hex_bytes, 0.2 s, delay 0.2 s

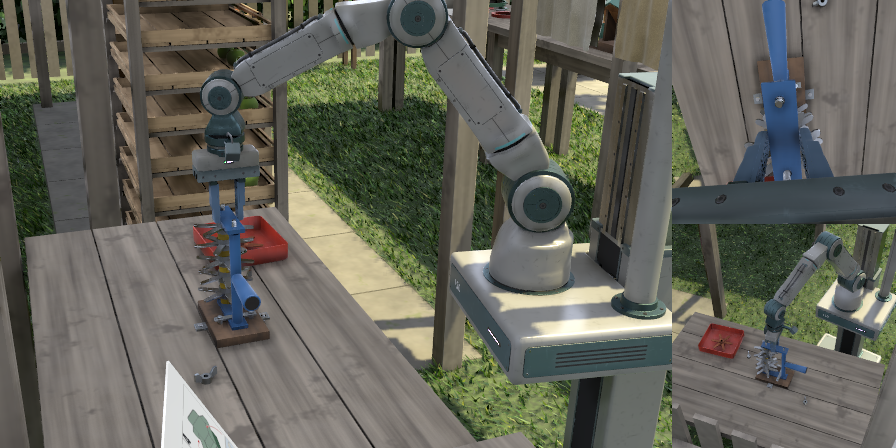R -191 564 1430, 0 100 0, -94 0 -35, 32. Camera 791, 0 38 93, 100 -1 0

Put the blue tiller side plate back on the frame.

7FC8027F98008008008C6
